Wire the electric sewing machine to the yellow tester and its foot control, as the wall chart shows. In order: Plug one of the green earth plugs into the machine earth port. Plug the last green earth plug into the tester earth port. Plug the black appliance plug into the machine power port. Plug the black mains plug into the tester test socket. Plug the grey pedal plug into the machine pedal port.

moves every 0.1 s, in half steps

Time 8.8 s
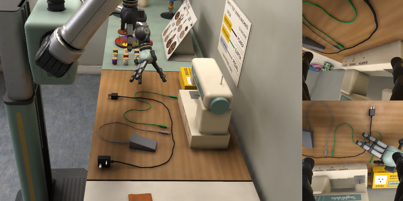C533 R484652596498600500491499600126t500427645i523602629m500571647r477602629e480569519 L512709616524575438581520556126t500573645i523397629m500429647r477397629e445653716

R498518466500502504500t500510500m500490500 L504504483505500502500t500490500m500510500
R498522460501502506500t500511500m500490500 L504506474508500503500t500489500m500510500
R497526453501502508500t500509500m500489500 L505510467511498506500t500491500m500510500
R499532442501502508500t500508499m500489499 L508512464514498507500t500492500m500511500
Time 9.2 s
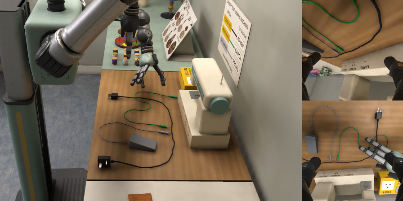C533 R484657587493600501492498600102t500438646i523602629m500558647r477602629e484573511 L513711610521580444580519557103t500562646i523397629m500441647r477397629e453655712

R499538433500502509500t500506499m500489499 L509512461514498507500t500494500m500511500
R499542428500502511500t500506500m500489500e514530437 L510516452515498509500t500494500m500511500
R498542429500502511500t500506500m500489500 L512518447517498510500t500494499m500511497
R497542427500502511500t500508500m500489500 L513518444520498511500t500493499m500511493e590490426
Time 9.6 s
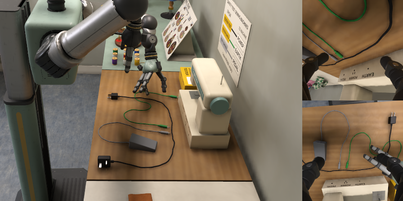C533 R484666572485599501494498600083t500445645i523602629m500545646r477602629e488580497 L516715600516587454578518561082t500555645i523397629m500455645r477397629e469657701

R497542427500502511500t500509500m500495500 L513518444520498511500t500492499m500511489e587470423
R497542427498504512500t500509500m500495500 L515518443519498509500t500491499m500505493e581458419
R497542427498504512500t500509500m500496500 L514520442519498509500t500491496m500504493e576450413
R498542429500502511500t500509499m500496500 L512520442521498508500t500491493m500504494e572442404
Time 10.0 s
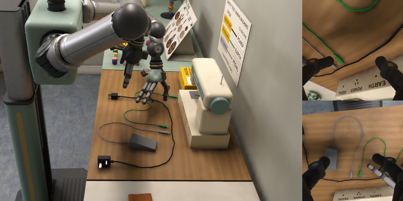C533 R484676556477597502497497600068t500454645i523602629m500539646r477602629e488588483 L519720588510594467575514564063t500545643i523397629m500464635r477397629e487649683

R498542431500502511500t500504500m500499500 L513520444521498508500t500491490e561446399
R498540429498502512500t500508499i500499501m500482497r500499501 L515518448519498509500t500492491e550466398
R497540432498502512500t500501500i500500501m500499500r500500501 L515518450517498510500t500496494e541472397
R498536444500502509500t500503500 L512520451517498510500t500498496e534470396
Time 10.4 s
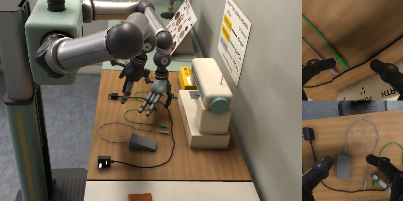C533 R484685541468595502499497600054t500460645i523603629m500531646r477603629e486597470 L522725577503598482574510567051t500536633i523397629m500468632r477397629e498640661

R497528453499502507500 L512516453517498508500t500499497e524472398
R497522462500502504500 L509514461513498505500t500498500m500504499e515472413
R496518471500500504500t500501500e489506485 L507512471510498502500t500492501i500503502m500514495r500503502e507472431
R498512479e491494495 L505512476508498503500t500499499i500500499m500499500r500500499e503478437
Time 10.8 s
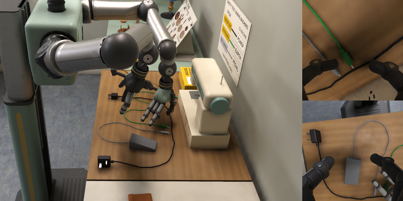C533 R484690533464593503499497600059t500460645i523602629m500537646r477602629e483601464 L524729569499600492572507569040t500532632i523400631m500475629r477400631e502633643

R499508487499500503500e495492498 L504510479508498503500
R498504494 L503508486505500502500
L502506490503500501500i500496496r500496496
L501504493503500501500
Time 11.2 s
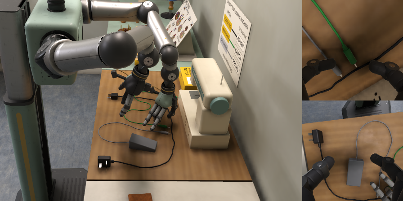C533 R484691531463593503500497600059t500461645i523602629m500537646r477602629e482600463 L525731566497600496572505570048t500533630i523402633m500468631r477402633e502633634

L498502496503500501500
L497500499
Li500496496r500496496
hold
L498498501
hold
Li500496496r500496496
R497498503 L497500503
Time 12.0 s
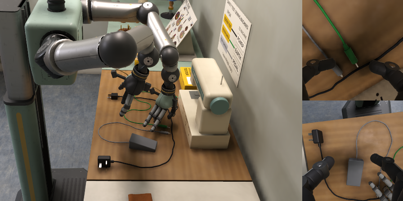C533 R484691531464593502500497600059t500461645i523602629m500537646r477602629e482600463 L525731565496600497572505570049t500534630i523402633m500467631r477402633e502633631

hold
Li500494494
L499498503r500496496
R496498502
Li500496496
L496500502t500497499m500504499r500495496
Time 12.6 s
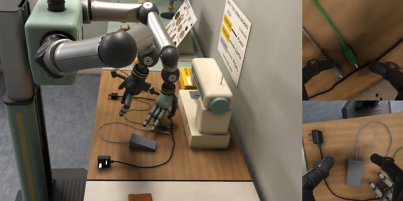C533 R483691532464593502500497600059t500461645i523602629m500537646r477602629e482600463 L525732565496600497572505570049t500534630i523401632m500467631r477402634e502633632

L493506499t500496499m500505499
L490514498
L487520495m500505500r500497497
L489522496t500496499i500496496m500505500
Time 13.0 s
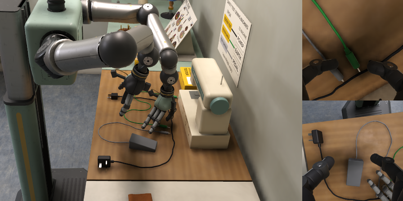C533 R483691532464593502500497600059t500461645i523602629m500537646r477602629e482600463 L524735565496600497572505570041t500531629i523402633m500472630r477399631e502635631

L496524500t500494500m500505500
L499524503m500505500
L497520503t500496500m500505500
L496510502t500497500m500505500
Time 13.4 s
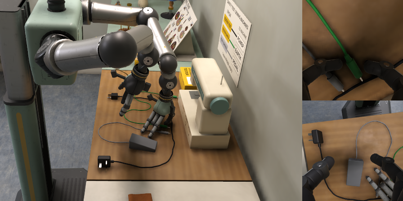C533 R483691532464593502500497600059t500461645i523602629m500537646r477602629e482600463 L523740564496600497572505570030t500525629i523402633m500478630r477401632e502638630

Lm500505500
L496504500t500498501m500505500
Lt500497501m500505500
Lt500497501m500505500
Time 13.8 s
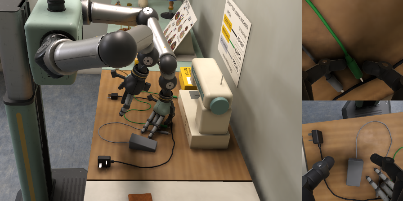C533 R483691532464593502500497600059t500461645i523602629m500537646r477602629e482600463 L524740564497600497572504570022t500524628i523402633m500484630r477401632e502638630

L496504500t500496501m500505500
Lt500496501m500505500
Lt500496501m500505500
Lt500496501m500505500
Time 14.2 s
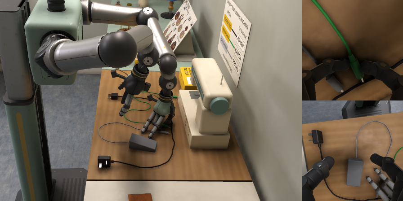C533 R483691532464593502500497600059t500461645i523602629m500537646r477602629e482600463 L524740564497600497572504570014t500520628i523402633m500489631r477401632e502638630

Lt500496499i500496496m500507496
Lt500487493i500498499m500521485r500500499
R499498503 Lt500479486i500501501m500530471r500503502
Lt500478484i500505503m500531470r500505504
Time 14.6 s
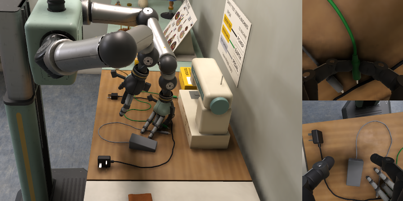C533 R484691532464593502500497600059t500461645i523602629m500537646r477602629e482600463 L523740564496600497572505570006t500517627i523401633m500493628r477403634e502638630

Lt500476485i500507505m500532471r500506504
Li500506505r500506504
Li500507505m500533470r500506504
L500492504502498499500t500478484m500534468
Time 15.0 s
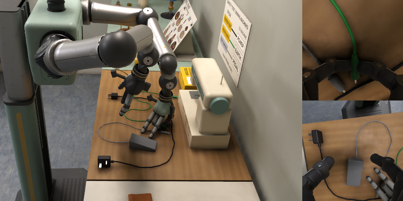C533 R483691532464593503500497600059t500461645i523602629m500537646r477602629e482600463 L523740564495600496572506569005t500515627i523406636m500492629r477407637e502639631

L501480506499496498500i500507504r500504503
L503468512492488497500i500507504
L506460519484476498500i500507504
L510464528472464501500i500507504
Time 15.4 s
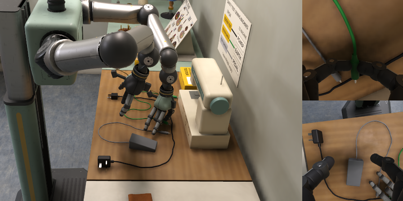C533 R484691532463593503500497600059t500461645i523602629m500537646r477602629e482600463 L524734566497599489565510576005t500515627i523414641m500493629r477413641e502637639

L511474535464456502500
L514480538461452506500e473534625
L513484536459452511500e465538615
L515488535460454513500
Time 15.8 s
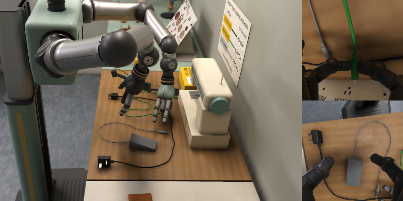C533 R484691532464593503500497600059t500461645i523602629m500537646r477602629e482600463 L528729572501592461534536587005t500515627i523419644m500493629r477413641e497643666

L518492536459456516500
L520504531467466514500
L520518520478480510500
L517518508489490505500
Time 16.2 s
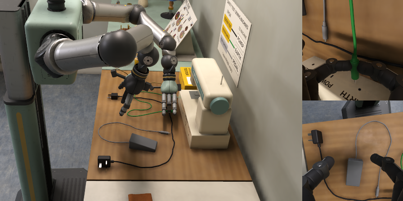C533 R483691532464593502500497600059t500461645i523602629m500537646r477602629e482600463 L533729578504581441508558581005t500515627i523419644m500493629r477413641e488653681

L512514503
L504506500
hold
hold
